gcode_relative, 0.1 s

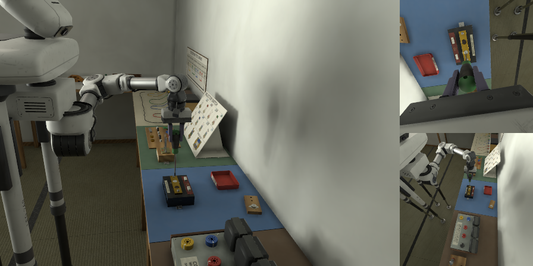R 581 191 245, 1 -1 -100, -99 -15 -1, 31. Base. Camera 491 -907 709, 16 92 -37, 99 -14 7

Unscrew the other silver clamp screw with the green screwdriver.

G91 G1 X1.0 Y4.8 Z-0.1 A0.2 B0.1 C-11.4 S21.7
